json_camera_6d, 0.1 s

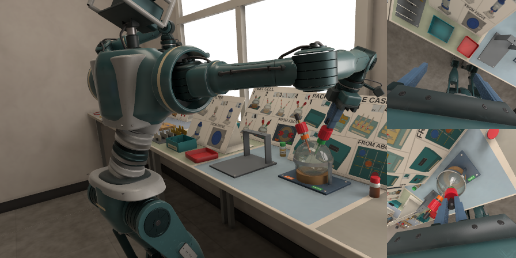R 428 -21 946, -16 82 56, -1 56 -83, 15. L -98 -239 1356, 8 97 23, 71 10 -69, 110. Base. Camera 448, -9 -97 -23
{"right": {"position": [0.428, -0.021, 0.946], "rotation": [0.988, 0.134, 0.080, -0.009, 0.563, -0.826], "gripper": 0.015}, "left": {"position": [-0.098, -0.239, 1.356], "rotation": [0.696, -0.224, 0.682, 0.713, 0.104, -0.693], "gripper": 0.110}, "base": [0.000, 0.000, 0.000]}

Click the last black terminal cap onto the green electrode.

{"right": {"position": [0.428, -0.022, 0.945], "rotation": [0.988, 0.133, 0.084, -0.005, 0.563, -0.826], "gripper": 0.000}, "left": {"position": [-0.099, -0.238, 1.355], "rotation": [0.696, -0.225, 0.682, 0.713, 0.104, -0.693], "gripper": 0.110}, "base": [0.000, 0.000, 0.000]}
